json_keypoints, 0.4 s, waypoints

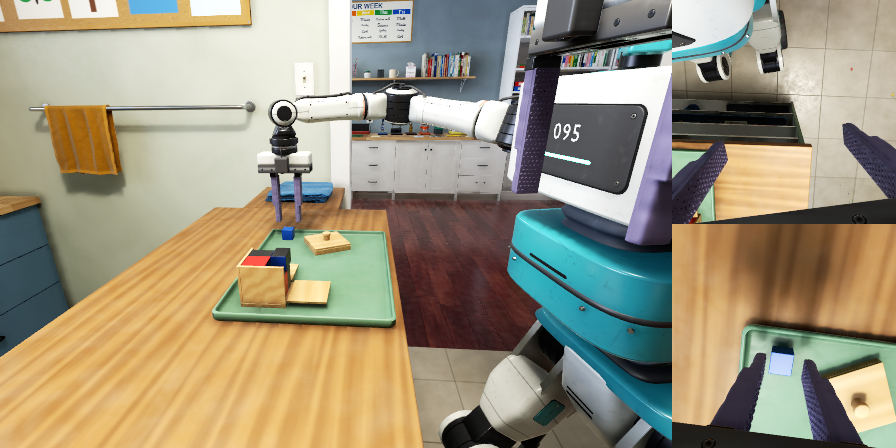R 536 -442 65, -1 1 -100, -98 19 1, 40. L 262 172 269, 0 0 -100, 0 100 0, 128. Base. Camera 493 442 350, -9 -94 -33, -100 9 -1
{"right": {"points": [536.1, -442.8, 185.0, 565.1, -447.8, 64.8, 505.9, -436.1, 65.2]}, "left": {"points": [262.2, 171.7, 388.9, 262.3, 245.6, 268.9, 262.3, 97.6, 269.0]}, "base": [0.0, 0.0, 0.000]}

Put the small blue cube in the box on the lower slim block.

{"right": {"points": [536.8, -454.6, 181.7, 566.2, -460.2, 61.6, 507.1, -448.5, 61.8]}, "left": {"points": [262.2, 172.1, 388.7, 262.2, 246.1, 268.7, 262.2, 98.1, 268.7]}, "base": [-0.1, 0.0, 0.000]}
